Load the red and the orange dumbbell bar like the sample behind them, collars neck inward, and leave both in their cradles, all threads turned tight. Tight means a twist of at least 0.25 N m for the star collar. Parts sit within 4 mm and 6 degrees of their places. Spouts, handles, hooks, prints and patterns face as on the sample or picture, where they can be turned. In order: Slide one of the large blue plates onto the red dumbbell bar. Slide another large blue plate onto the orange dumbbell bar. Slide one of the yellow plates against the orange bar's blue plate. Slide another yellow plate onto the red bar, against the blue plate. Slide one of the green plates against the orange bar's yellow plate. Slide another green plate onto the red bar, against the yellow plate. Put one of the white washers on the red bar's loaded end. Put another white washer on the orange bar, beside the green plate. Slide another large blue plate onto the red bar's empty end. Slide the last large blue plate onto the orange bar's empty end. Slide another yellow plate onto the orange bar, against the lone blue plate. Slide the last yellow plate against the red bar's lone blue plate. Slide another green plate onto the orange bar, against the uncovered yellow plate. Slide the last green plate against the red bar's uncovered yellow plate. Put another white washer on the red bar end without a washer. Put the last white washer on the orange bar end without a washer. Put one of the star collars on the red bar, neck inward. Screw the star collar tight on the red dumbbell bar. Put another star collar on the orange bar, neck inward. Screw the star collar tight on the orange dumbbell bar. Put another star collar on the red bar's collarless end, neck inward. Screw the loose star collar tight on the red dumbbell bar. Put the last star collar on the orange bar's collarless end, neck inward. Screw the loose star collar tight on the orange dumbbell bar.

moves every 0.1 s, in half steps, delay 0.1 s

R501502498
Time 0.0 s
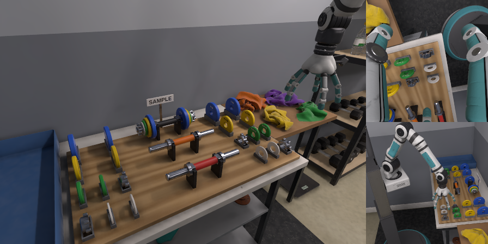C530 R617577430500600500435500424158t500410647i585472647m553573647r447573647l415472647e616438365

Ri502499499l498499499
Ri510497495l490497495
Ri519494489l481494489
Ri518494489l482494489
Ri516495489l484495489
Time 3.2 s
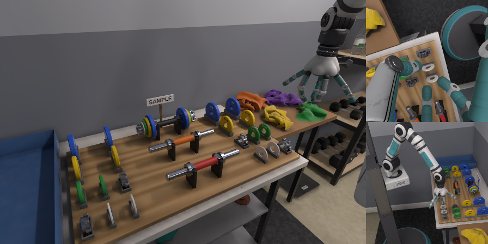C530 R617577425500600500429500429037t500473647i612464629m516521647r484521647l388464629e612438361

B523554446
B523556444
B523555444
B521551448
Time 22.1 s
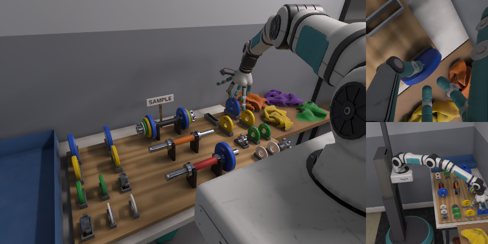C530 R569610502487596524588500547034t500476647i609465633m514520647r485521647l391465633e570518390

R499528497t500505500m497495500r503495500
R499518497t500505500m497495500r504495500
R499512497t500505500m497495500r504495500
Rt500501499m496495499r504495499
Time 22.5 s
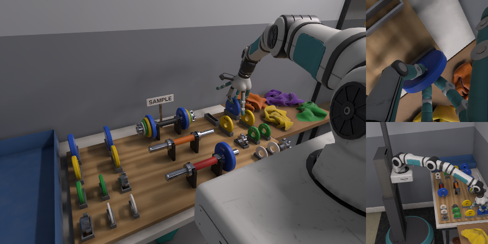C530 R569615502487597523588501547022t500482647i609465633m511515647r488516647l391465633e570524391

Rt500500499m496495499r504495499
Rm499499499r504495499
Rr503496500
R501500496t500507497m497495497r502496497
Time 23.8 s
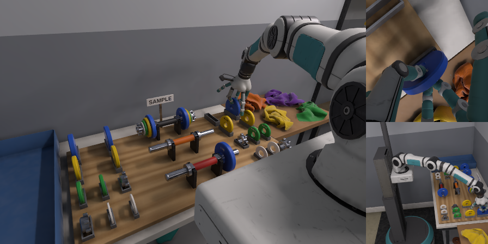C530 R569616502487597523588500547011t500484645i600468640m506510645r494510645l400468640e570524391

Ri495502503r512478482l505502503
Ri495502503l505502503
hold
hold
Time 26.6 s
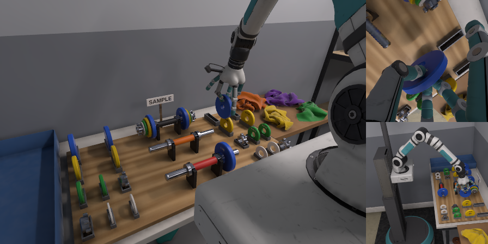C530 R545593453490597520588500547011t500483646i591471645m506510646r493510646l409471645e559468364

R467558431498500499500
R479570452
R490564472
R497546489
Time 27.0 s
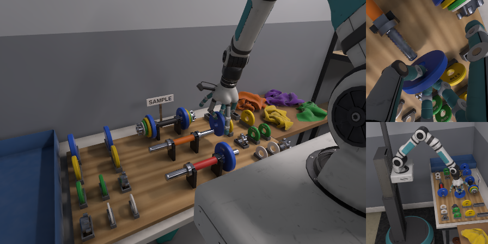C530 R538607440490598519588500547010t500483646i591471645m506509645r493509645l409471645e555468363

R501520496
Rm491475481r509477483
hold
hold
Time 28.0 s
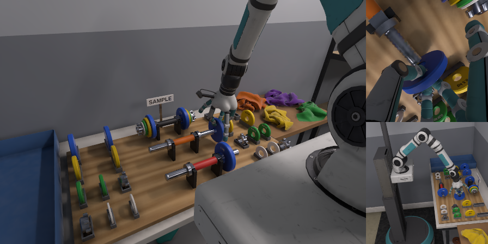C530 R538612440490598519588500547010t500483646i591471645m506509645r493509645l409471645e554471367

hold
R497496497497500503500
R494496494496500505500t499530478m493475482r508478484
R494496494
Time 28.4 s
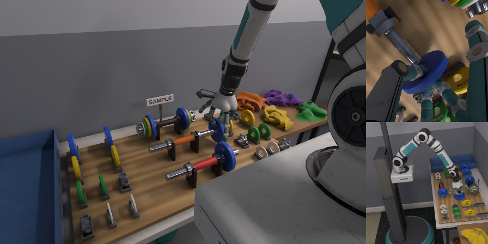C530 R538612439489598518588501547010t500483646i591471645m506509645r493509645l409471645e554472367

R494496494
R492496493
R490494491
R485494489
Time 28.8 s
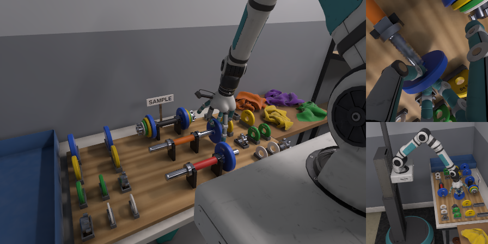C530 R536612439488598517588502547010t500483646i591471645m506509645r493509645l409471645e554472367

R478496485
R470496480
R467494479
R463494478
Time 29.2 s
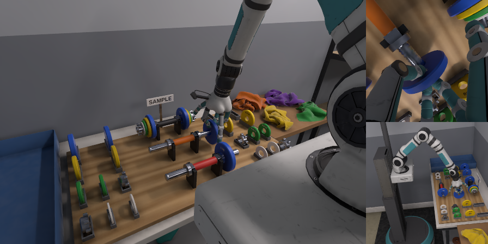C530 R531612436488598517588502547010t500483646i591471645m506509645r493509645l409471645e551471366

R465496479
R470496480
R476494484
R486496490t499530478m494475482r507478484
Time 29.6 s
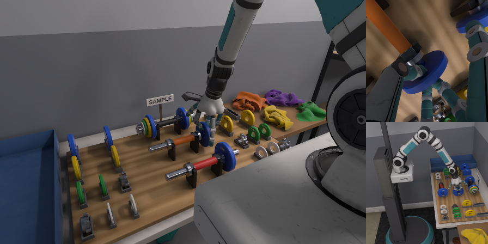C530 R523612432488598517588502547010t500483646i591471645m506509645r493509645l409471645e547470364

hold
hold
hold
hold
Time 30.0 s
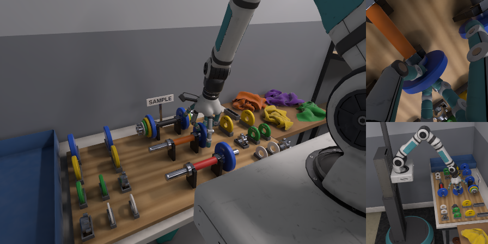C530 R521612431488598517588502547010t500483646i591471645m506509645r493509645l409471645e546469363

R501500498t499524484m492482487r505483489
R499500497t500509496m499493497r502494497
Rt500499500m501500500r499500500
Rm501500500
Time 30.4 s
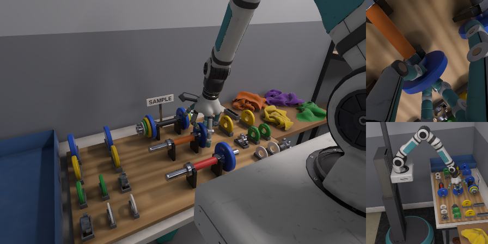C530 R521612431488598517588502547012t500482646i591471645m506510646r493510646l409471645e546470363

Rt500499499m501500499r499500499
R501502498m501500499r499500499
Rt500498499m502502499r498502499
R501500498t500494500i507498496m506507500r494508500l493498496
R501488498t500493500i513496492m507509501r493509501l487496492
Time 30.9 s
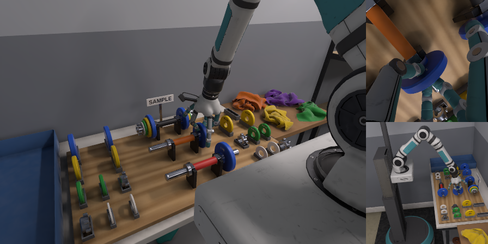C530 R521612430488598517588503547016t500479646i591471645m508512645r492511645l409471645e546470363

R504476499t500496500i513496492m505507501r495507501l487496492
R514470509t500500501i512496491r498503501l488496491
R526470523497500497500t500502501i510496492m501501501l490496492
R545482543493500496500i508497493l492497493
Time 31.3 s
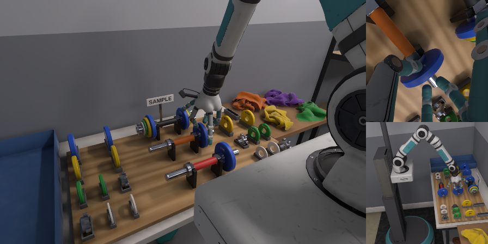C530 R522608431488598517588502547033t500474646i604467637m514519646r486519646l396467637e547467361

R563494561491500495500t500503499i506498495l494498495
R573502569490500493500t500507497
R577502574490500491500t500519494i503499497l498499498
R584504580493500489500t500535491i501500498
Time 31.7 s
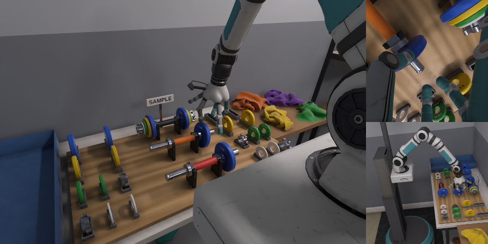C530 R532605441491599510588503547051t500448652i611464631m514520647r486519646l389464631e551471366

R578512572490500491500t500514496l499500499
R561518559490500491500t500501500i502499498
R550524547494500492500t500496502
R530528530497500495500i504499496
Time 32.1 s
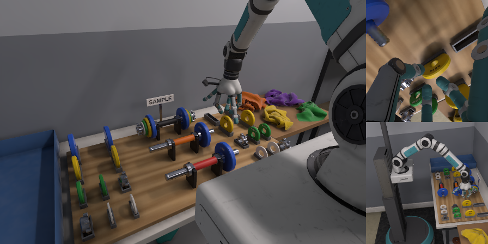C530 R549607457498600502588501547030t500480645i610465632m514520647r486519646l388464630e558483376

R515528513i501500499
R504518501500500500500t500499500l498499498
R501506498
hold
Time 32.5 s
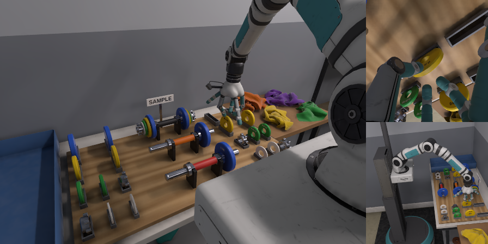C530 R554612462500600500588500547032t500476647i613464629m514520647r486519646l389464631e559490381

hold
R499510497t500503500m498497500r502498500
R499520497t500505500m497496500r502497500
R501524498m497496499r502497500
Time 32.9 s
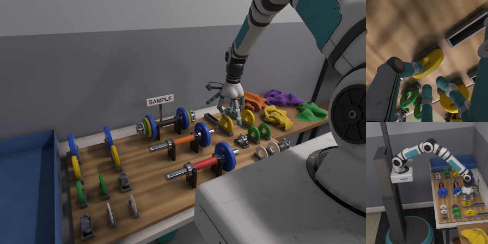C530 R553614462500600500588500547030t500477646i613464629m514519647r487519646l387463629e559490381

R501520498t500505500m497495499r502497500
R501514498t500505500m497496500r503497500
R500508500r503497500
Rt500505500m497497500r503496500
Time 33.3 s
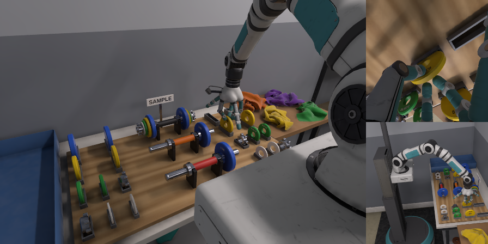C530 R553617462500600500588500547019t500484647i613464629m510514647r489515646l387463629e559493382

Rt500499500m497496500r502496500
R501500498t500499500m497496500r502496500
Rm500500499r503496500
Rm501501499r503496500
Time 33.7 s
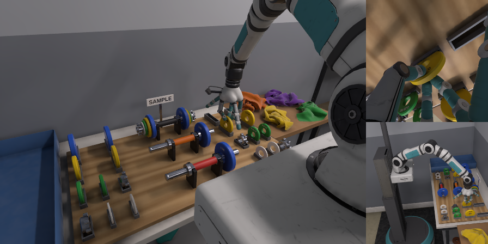C530 R553617462500600500588500547013t500483647i613464629m508511647r492511647l387463629e559493382

Rr503496500
Rt500507496i499500501m496494497r503495496l501500501
Rt500519488i496501504m489485490r509487489l503501503
Rt500529479i494502505m484478482r514479480l506502506
Rt500530478i494502505m484478482r515478480l508503507
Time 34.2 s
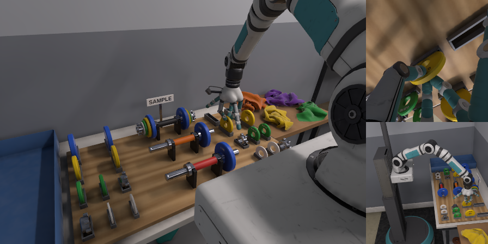C530 R553618462500600500588500547009t500485646i612464630m507509645r494509646l388463629e559493382

Ri494502505l507502506
R501496498t500528479i494502505l506502505
R501484498i494502505m486478482l506502505
R499470497i494502504
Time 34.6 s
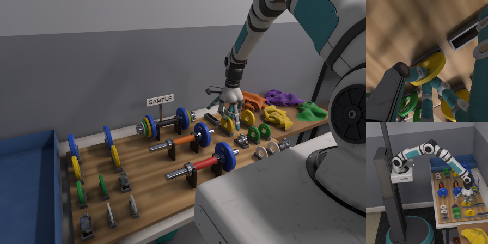C530 R553618462500600500588500547007t500486645i605466636m505509645r494509646l395466636e559493382

R493464487
R484464472
R466472448i496501502
R452486426i495502503m486478481r514478481
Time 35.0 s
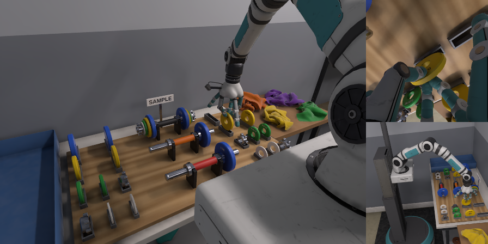C530 R552611459500600500588500547007t500486645i599468641m505509645r494509646l400467640e558487379

R446498418
R450500426i495501502
R464506447
R480510469
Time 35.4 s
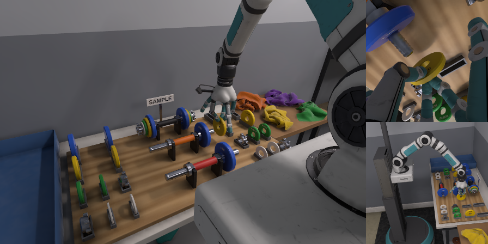C530 R540610443500600501588500547007t500486645i594470643m505509645r494508646l400467640e552477371

R493506487i497501501
hold
hold
R499498497497500503500
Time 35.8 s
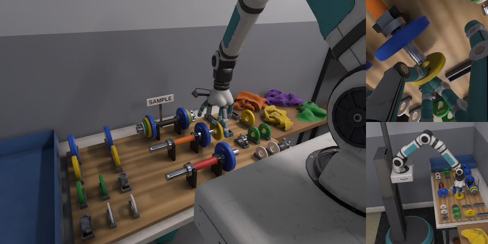C530 R537611439500600500588500547007t500486645i590470644m505509645r494508646l400467640e551476370

R495500496496500505500
R493500496m487477481r513478481
R494498494
R494498494
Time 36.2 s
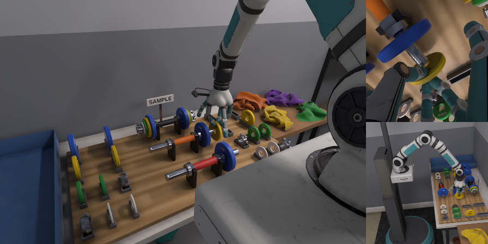C530 R536612439498600498588503547007t500486646i589471645m505509645r494508646l400467640e551476371

R492498493
R492498493
R492498493
R490498493
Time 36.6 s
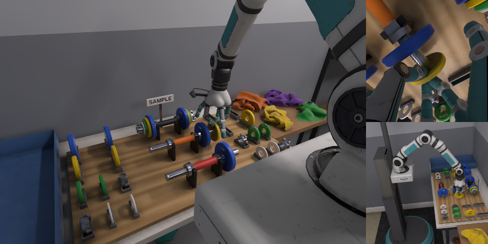C530 R534612438498600499588503547007t500486646i589471645m505509645r494508646l400467640e550476370

R490498493
hold
hold
Rt499528479m487476480
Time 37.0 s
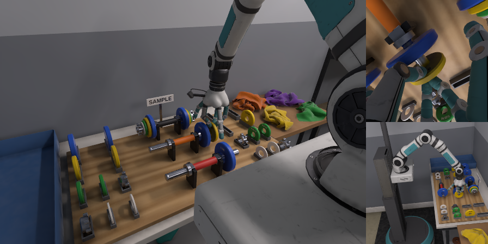C530 R532612437498600499588503547007t500486646i589471645m505509645r494508646l400467640e549476370

hold
R501502498t499522486m490481486r510482487
R503502499t500508496m496493496r503494496
Rt500499500m500501500r500501500
Rr500501500
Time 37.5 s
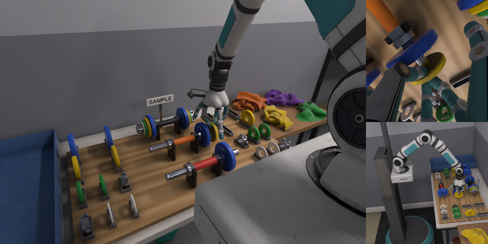C530 R532612437498600499588503547008t500485646i589471645m505509645r493508646l400467640e549476370

Rt500500499m501501499
Rt500500499r500500499
Rt500498499i502500499m502502500r499502499l499500499
Rt500493500i509497496m505507501r495507500l495499496
Rt500488500i513496493m507510501r493510501l492498494
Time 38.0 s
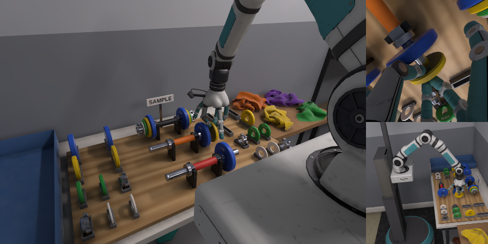C530 R532612437498600499588503547013t500482646i589471645m507511645r492510646l400467640e549476370

Rt500486501i516495490m509511501r492512501l491497492
Rt500483501i513496491m508510501r492511501l492497493
Rt500485500i511496491
Rt500488500i507498494m503504500l495498495
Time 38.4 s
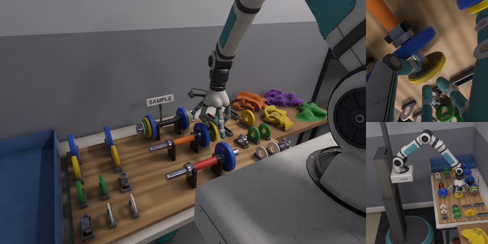C530 R533612437497600498588503547039t500470646i605466636m515522646r484522646l392465634e549476370

Rt500491501m502502500l497499498
Ri503499498
Rt500496502l496499496
hold
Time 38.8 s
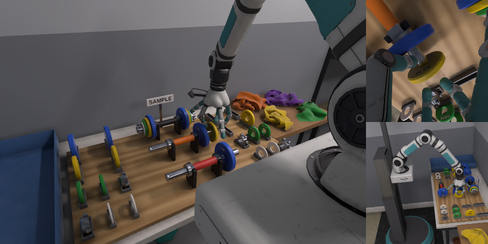C530 R533612437497600498588503547052t500462645i612464630m519526647r481526647l390464632e549476370

Rt500498502
Rt500499502i501500499
Rt500500501
hold
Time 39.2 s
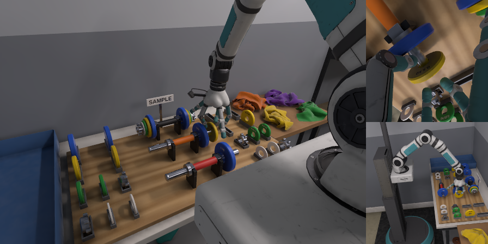C530 R533611437497600498588503547051t500463647i611464631m519526647r481526647l387464629e549476370

Rt500499501
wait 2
R501502498t500499500
hold
R503502499
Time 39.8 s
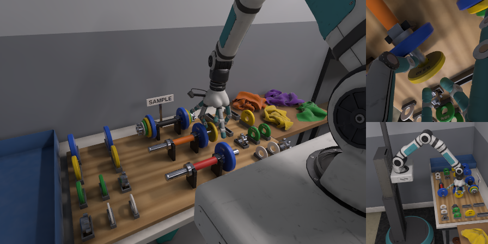C530 R533611437497600498588503547050t500465647i611464631m519526647r481526647l387464629e549476370

hold
R503502499499500502500t500500499
R504502499494500513500
R506500502488500524500t500501500
R508498502484500531500t500502500
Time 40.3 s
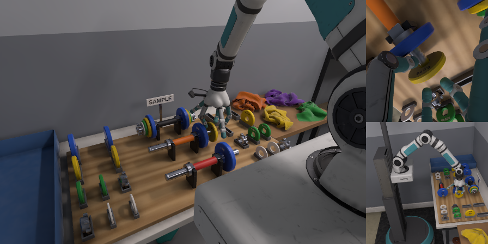C530 R533612436493600496588508547050t500465646i611464631m519526647r481526647l387464629e551476371

R506498502482500532500
R506498502484500531500t500503500
R506496502484500531500t500502500
R506496500484500533500
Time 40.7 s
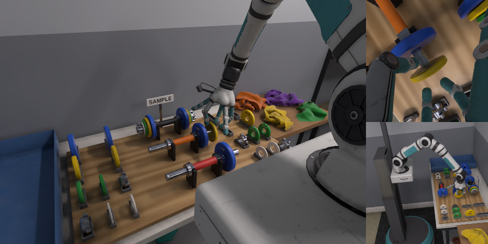C530 R533611437471594484583533545049t500467646i611464631m519526647r481526647l387464629e558481375

R504498499484500533500
R504498501482500530500
R504498501485500529500
R494500494490500518500
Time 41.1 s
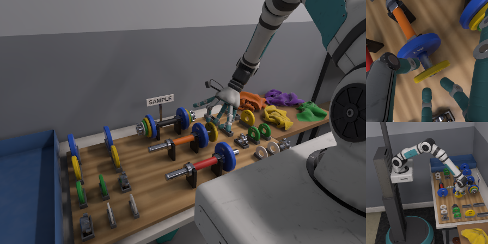C530 R533609437450582473572557539048t500468646i611464631m519526647r481526647l387464629e565489380

R481500486
R470500482
R467500479
R465502479
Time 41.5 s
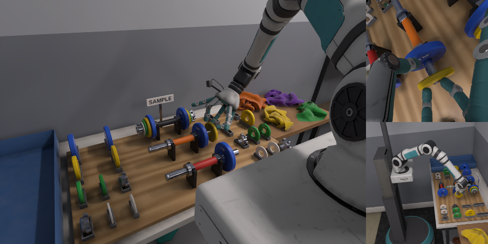C530 R530609435444577470568564536049t500468646i611464631m519526647r481526647l387464629e565491382

R467502479
R474502483r500499499
R483502488
R490500493
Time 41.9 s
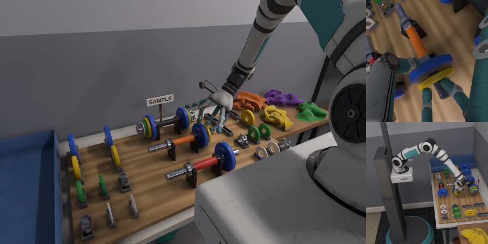C530 R523609431444577470568564536049t500468646i611464631m519527647r481527647l387464629e561489380

R497500497
hold
Rm500497499r500498500
R501500498t500501500m500498499r499499500
R506492502t500505500m500499500r499500500
